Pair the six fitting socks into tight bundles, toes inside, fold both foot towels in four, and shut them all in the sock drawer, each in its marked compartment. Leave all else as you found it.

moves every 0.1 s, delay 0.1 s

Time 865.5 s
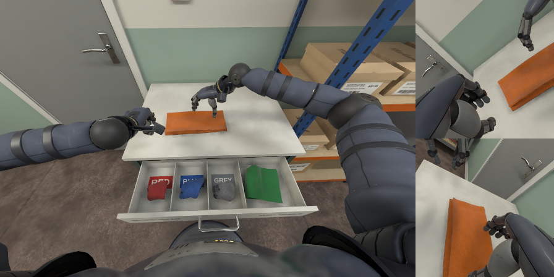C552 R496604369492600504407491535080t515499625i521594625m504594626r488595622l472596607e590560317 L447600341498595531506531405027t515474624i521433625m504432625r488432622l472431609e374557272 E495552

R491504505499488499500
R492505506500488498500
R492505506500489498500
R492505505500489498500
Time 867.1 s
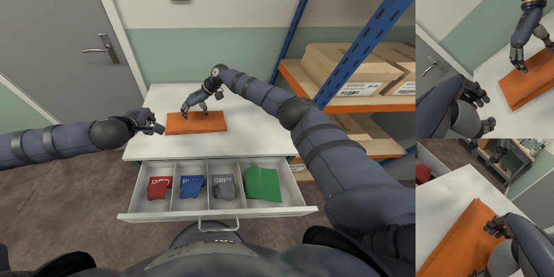C552 R487617375498600500401498488080t515499625i521594625m504594626r488595622l472596607e563567322 L447600341498595531506531405027t515474624i521433625m504432625r488432622l472431609e374557272 E495552

R500507500
R500507500
R500507500
R501507500
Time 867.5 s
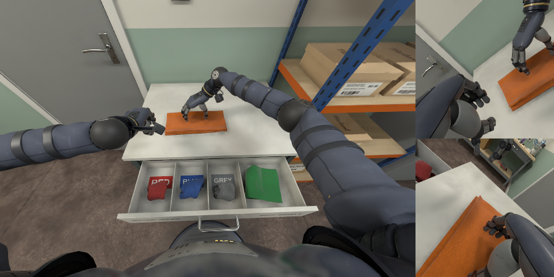C552 R487620375498600500401498488080t515499625i521594625m504594626r488595622l472596607e563569322 L447600341498595531506531405027t515474624i521433625m504432625r488432622l472431609e374557272 E495552

R501506500
R500505500
R500503500
hold
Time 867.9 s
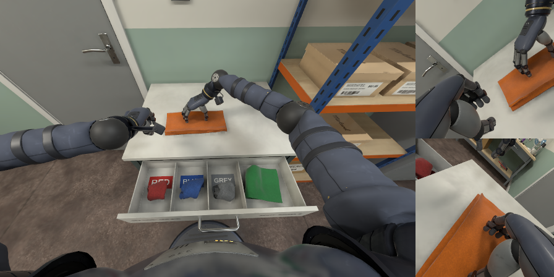C552 R487622375498600500401498488080t515499625i521594625m504594626r488595622l472596607e563570322 L447600341498595531506531405027t515474624i521433625m504432625r488432622l472431609e374557272 E495552

hold
R500500500
R500501500
R500503500
R500503500
R500503500
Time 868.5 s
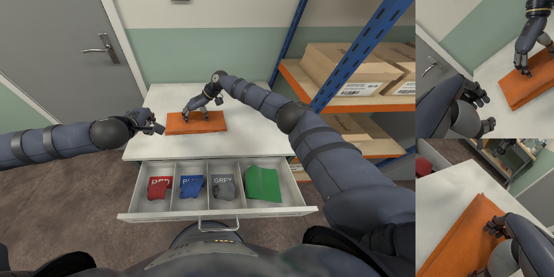C552 R487623375498600500401498488080t515499625i521594625m504594626r488595622l472596607e563570322 L447600341498595531506531405027t515474624i521433625m504432625r488432622l472431609e374557272 E495552

R500503500
R500504500
R500504500
R500504500
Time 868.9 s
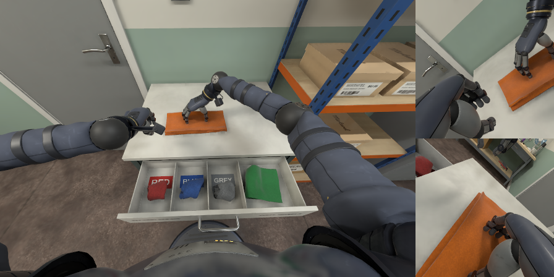C552 R487624375498600500401498488080t515499625i521594625m504594626r488595622l472596607e562571322 L447600341498595531506531405027t515474624i521433625m504432625r488432622l472431609e374557272 E495552

R500504500500499500500
Rt500501499i500501500
R501504500500500500500m500501499
hold
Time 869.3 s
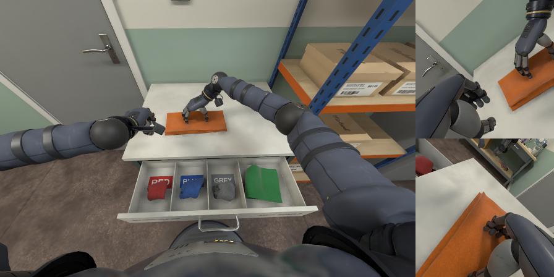C552 R487624375498600500401498487081t515498624i521594625m504594625r488595622l472596607e562571322 L447600341498595531506531405027t515474624i521433625m504432625r488432622l472431609e374557272 E495552

Rt499502500 L500500500
Rt499508500i500496500m500495500r500496500l500497501
Rt500508501i500495500m500494501r500495500l500496502
Rt500508501i500494500m500494501r500495500
R500504500t500508500i500494500m500495500r500495500l500492501
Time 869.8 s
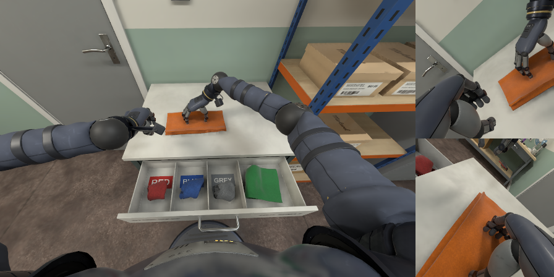C552 R487624375498600500401498488073t515503624i521591625m504591625r488591621l472593608e563571322 L447600341498595531506531405027t515474624i521433625m504432625r488432622l472431609e374557272 E495552

Rt500506500i500494500m500495500r500495500
Rt500505500i500494500m500495500r500495500l500494500
Rt500506500i500494500m500495500r500495500l500494500
Ri500494500m500495500r500495500l500494500
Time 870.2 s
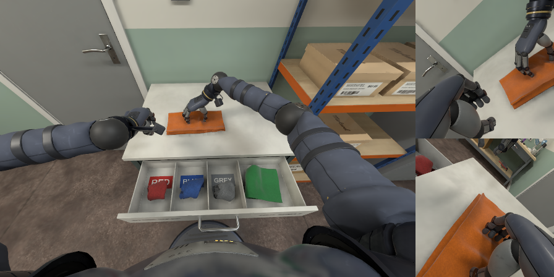C552 R487624375498600500401498488063t515507624i521585625m504585625r488585621l472584609e562571322 L447600341498595531506531405027t515474624i521433625m504432625r488432622l472431609e374557272 E495552

Rt501506500i500495500m500495500r500495500l500494500
R501505499t501506500i500495500m500495500r500495500l500494500
Ri500495500m500496500r500495500l500494500
Rt501506500i500495500m500496500r500495500l500494500
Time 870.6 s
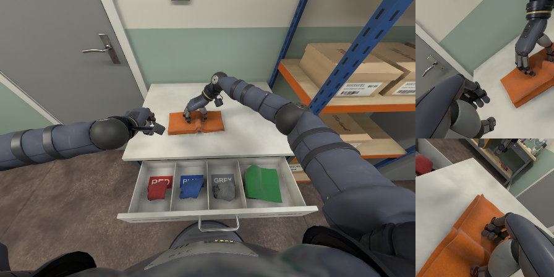C552 R487624375498600501401498488053t514511624i521579625m504580625r488578622l472575609e563571322 L447600341498595531506531405027t515474624i521433625m504432625r488432622l472431609e374557272 E495552

Ri500495500m500496500r500495500l500494500
Rt501506500i500495500m500496500r500495500l500495500
Ri500495500m500496500r500495500l500495500
Rt500505500i500495500m500496500r500495500l500495500
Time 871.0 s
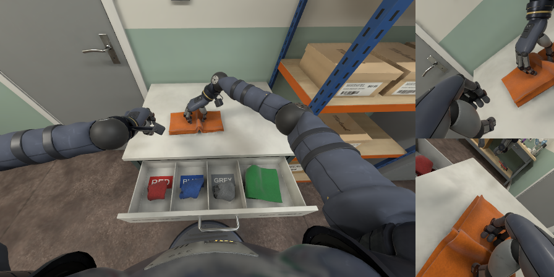C552 R487624375498600501401498488044t515515624i521574625m504574625r488571622l472567609e563571322 L447600341498595531506531405027t515474624i521433625m504432625r488432622l472431609e374557272 E495552

Rt500505500i500495500m500496500r500495500l500495500
Rt500505501i500495500m500496501r500495500l501495500
Rt500505501i500495500m500496501r500495500l501495500
Rt501506500i500495500m500496500r500495500l500495500
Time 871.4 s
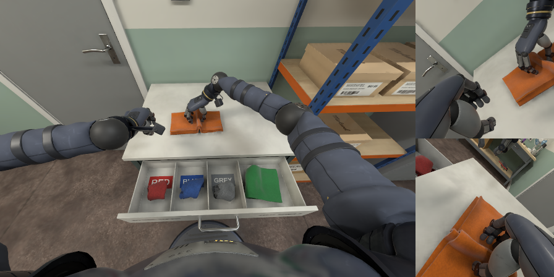C552 R487624375498600501401498488036t514518625i521569625m504569625r488565622l473561609e563571322 L447600341498595531506531405027t515474624i521433625m504432625r488432622l472431609e374557272 E495552

R501505500t501508500i500495500m500495500r500495500l500496500
Rt501508500i500494500m500495500r500495500l500496500
Rt500508500i500494500m500495500r500495500l500495500
Rt500508500i500494500m500495500r500495500l500495500
